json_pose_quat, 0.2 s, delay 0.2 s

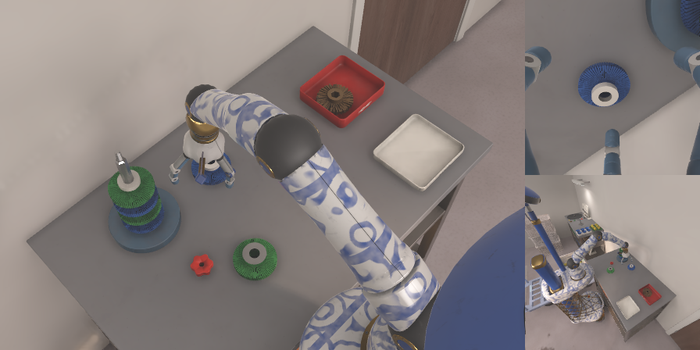R 648 -32 120, 15 4 -99, 96 24 15, 123, tips 0 -69 147, 60 35 146, -60 35 147. Base. Camera -2 368 1232, 41 -36 -84, -70 -71 -3
{"arm": {"position": [0.648, -0.032, 0.120], "rotation": [0.046, 0.614, 0.786, 0.061], "gripper": 0.123, "thumb": [0.000, -0.069, 0.147], "index": [0.060, 0.035, 0.146], "middle": [-0.060, 0.035, 0.147]}, "base": [0.000, 0.000, 0.000]}

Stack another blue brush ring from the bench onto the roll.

{"arm": {"position": [0.672, -0.091, 0.082], "rotation": [0.003, 0.624, 0.781, 0.003], "index": [0.060, 0.035, 0.147], "middle": [-0.060, 0.034, 0.147]}}
